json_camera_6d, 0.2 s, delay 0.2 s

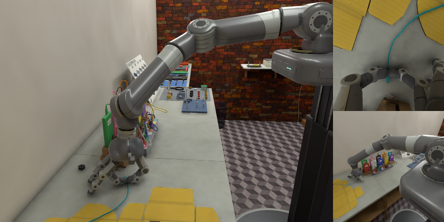R -138 245 888, -6 94 32, -96 3 -27, 0, tips 0 -13 157, 30 115 165, 0 8 160, -30 115 165. Base. Camera 1338, -1 -94 -34
{"arm": {"position": [-0.138, 0.245, 0.888], "rotation": [0.261, 0.328, -0.908, -0.964, 0.031, -0.265], "gripper": 0.000, "thumb": [0.000, -0.013, 0.157], "index": [0.030, 0.115, 0.165], "middle": [0.000, 0.008, 0.160], "ring": [-0.030, 0.115, 0.165]}, "base": [0.000, 0.000, 0.000]}

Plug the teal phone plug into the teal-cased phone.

{"arm": {"position": [-0.138, 0.243, 0.887], "rotation": [0.261, 0.328, -0.908, -0.964, 0.030, -0.266], "gripper": 0.000, "thumb": [0.000, -0.007, 0.154], "index": [0.030, 0.111, 0.168], "middle": [0.000, -0.002, 0.154], "ring": [-0.030, 0.111, 0.168]}, "base": [0.000, 0.000, 0.000]}
